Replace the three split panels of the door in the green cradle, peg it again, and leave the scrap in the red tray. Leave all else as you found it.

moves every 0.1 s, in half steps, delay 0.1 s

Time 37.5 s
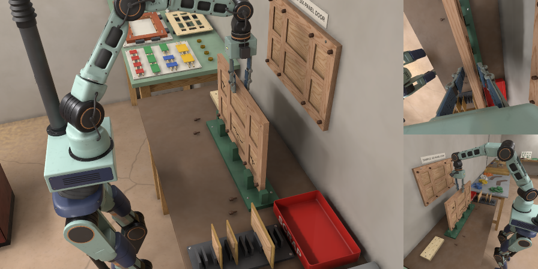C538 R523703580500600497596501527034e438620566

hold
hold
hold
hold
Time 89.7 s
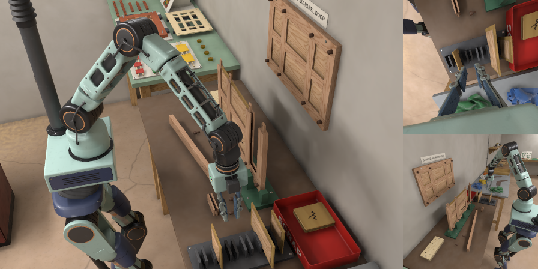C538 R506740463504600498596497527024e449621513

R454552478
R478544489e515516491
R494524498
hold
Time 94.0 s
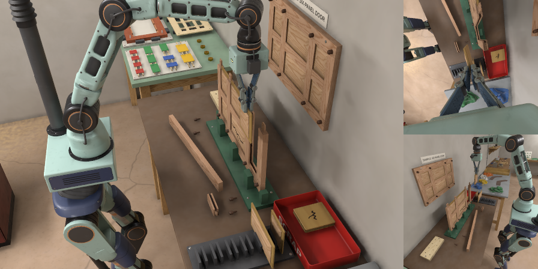C538 R524677515500600497596501527004e438612534

R541474586
R536496579
R525516554
R514526530
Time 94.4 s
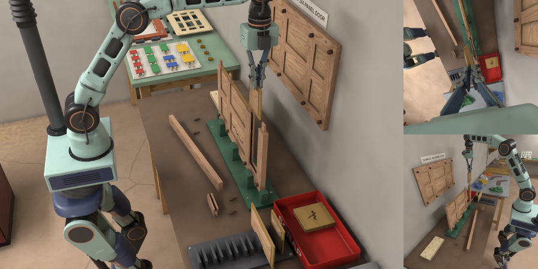C538 R533670533500600497596501526004e447618540

R505520509
R500506503
hold
hold
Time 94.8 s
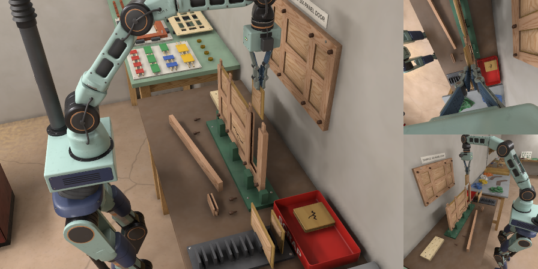C538 R535674537500600498596501527004e448619541

R502510501502498501500
R502522501500498503500
R500536500
R499544502
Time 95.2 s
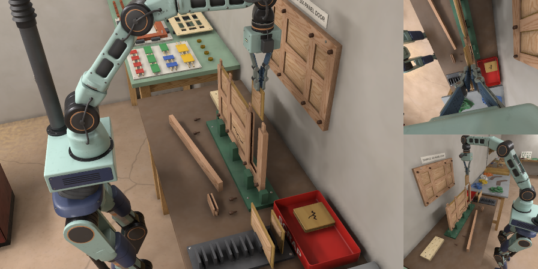C538 R535676537499600498596501527004e449619541

R500540500
R500532500
R500518500
hold
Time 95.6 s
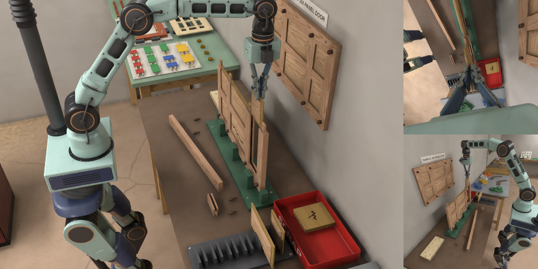C538 R535685537499600498596502527004e448619542

hold
hold
hold
R500516500
R500536500
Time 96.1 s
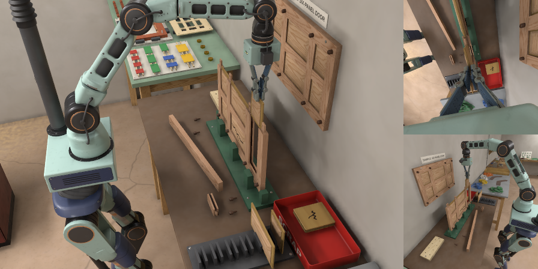C538 R535686538499600498596502527004e448619542

R500560500
R500578500
R500590500e508508512
R500592500
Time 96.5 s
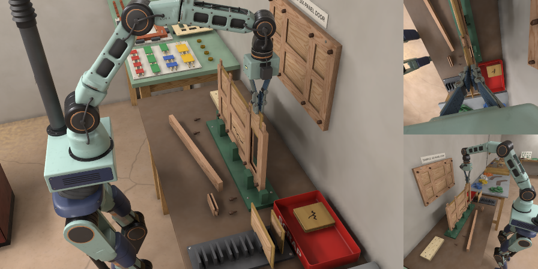C538 R535700538499600498596502528004e448619542

R500592500
R500592500
R500592500
R500590500
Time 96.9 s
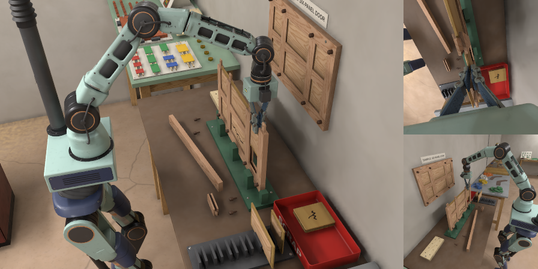C538 R535721538499600498596502528004e452623544

R500580500
R500570500
R502548501
R500530500500500500518
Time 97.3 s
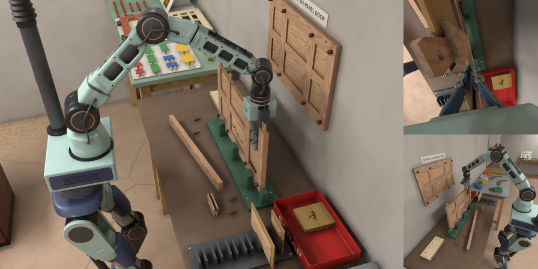C538 R535737538499600498596502528004e457628545

R500514500
R500504500
hold
hold
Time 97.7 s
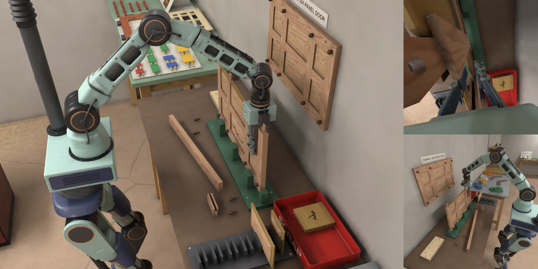C538 R535740538499600498596502528024e459629545

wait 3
R500484500
R497466500500500500514e485486506
R482450500
R463448498
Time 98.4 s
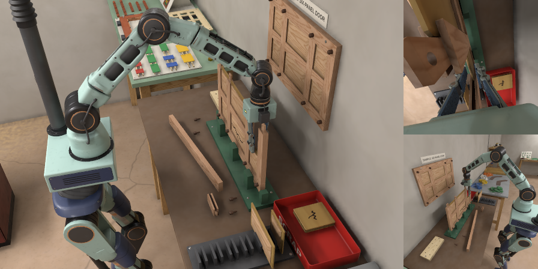C538 R535737538499600498596502528024e457628545

R439460486
R424482473500500500500
R418512464
R423536458500500500500
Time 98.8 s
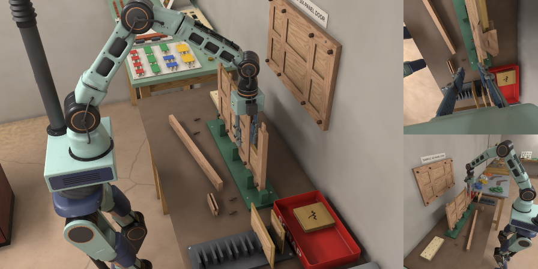C538 R523729535499600498596501528038e446618543

R432554454
R439564455
R451572459500500500500
R456580462498500499500
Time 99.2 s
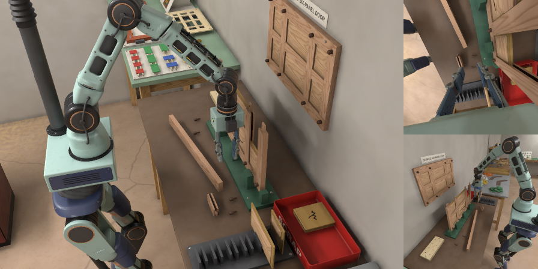C538 R507739526500600498596501528038e441614539

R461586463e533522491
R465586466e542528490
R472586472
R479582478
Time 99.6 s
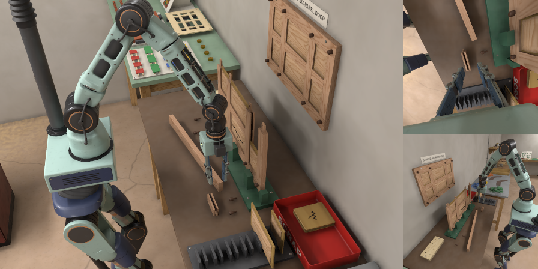C538 R499757518500600498596500528038e448618536

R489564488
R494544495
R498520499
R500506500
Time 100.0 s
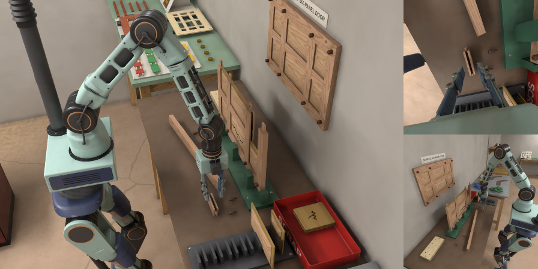C538 R496772515500600498596500528038e456625532

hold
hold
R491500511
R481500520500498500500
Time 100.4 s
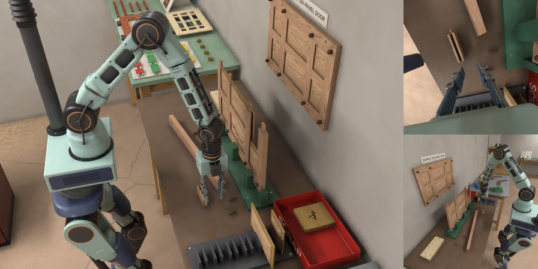C538 R496773515500600498596500528038e457625532

R477498525500496500500
R478498523
R486500514500498500500
hold
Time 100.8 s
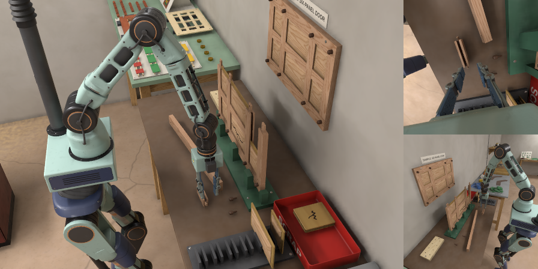C538 R492772520501600498595500530038e455624534

R500500500
hold
R499500502
R491500511
R482500522
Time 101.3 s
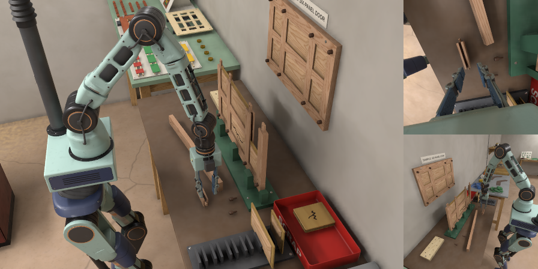C538 R491772521501600498595500530038e454623535

R478500526500498500500
R480500525
R487500515
R495500506
